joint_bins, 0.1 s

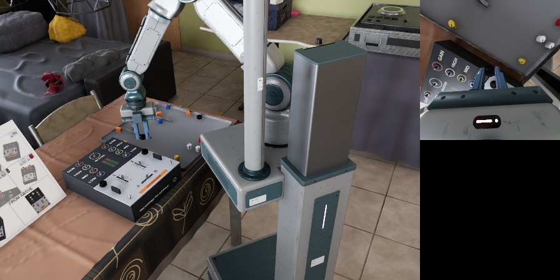R joints -40 39 16 112 -20 32 -94, 351 374 118, 1 0 -100, -30 -96 0, 21. Torso joints 548. Base. Camera -800 528 842, 78 -28 -56, -37 -93 -6

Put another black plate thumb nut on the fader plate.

131 123 137 140 116 124 107 0 128 128 128 128
